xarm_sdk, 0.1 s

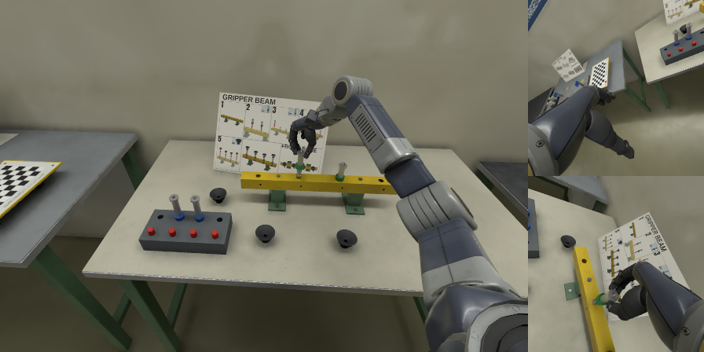R 687 -315 206, -1 0 -100, 91 42 -1, 18, tips 15 27 124, 24 61 126, 7 60 126, -10 43 56, -22 42 51. L 327 454 351, 0 0 -100, -100 0 0, 96, tips 15 12 123, 21 -106 124, 4 -106 125, -13 -107 122, -28 -104 102. Base. Head -17 39. Camera 115 -24 626, 74 -23 -63, -29 -96 0
right.set_servo_cartesian([686.7, -314.7, 206.1, -179.7, 0.0, 114.9])
right.set_gripper_position(159)
right.move_thumb(14.9, 27.5, 124.4)
right.move_index(24.2, 60.6, 125.6)
right.move_middle(6.7, 60.1, 126.1)
right.move_ring(-9.9, 43.1, 55.8)
right.move_little(-21.8, 41.8, 50.6)
left.set_servo_cartesian([326.9, 453.7, 350.7, 179.8, -0.1, -90.0])
left.set_gripper_position(850)
left.move_thumb(15.0, 12.1, 123.1)
left.move_index(21.1, -105.7, 124.2)
left.move_middle(4.0, -106.2, 125.3)
left.move_ring(-12.5, -106.9, 121.5)
left.move_little(-28.1, -104.4, 102.2)
base.move(0.0, 0.0, 0.0)
head.move(-16.9, 39.1)

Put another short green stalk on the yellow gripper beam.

right.set_servo_cartesian([687.6, -315.4, 201.5, -179.7, 0.0, 114.9])
right.set_gripper_position(26)
right.move_thumb(16.7, 46.5, 118.5)
right.move_index(22.2, 51.2, 122.8)
right.move_middle(5.7, 50.5, 121.9)
right.move_ring(-10.2, 42.7, 56.1)
right.move_little(-21.3, 41.6, 50.9)
left.set_servo_cartesian([326.7, 453.4, 350.8, 179.9, -0.1, -90.0])
base.move(-0.1, -0.2, 0.0)
head.move(-16.8, 39.1)
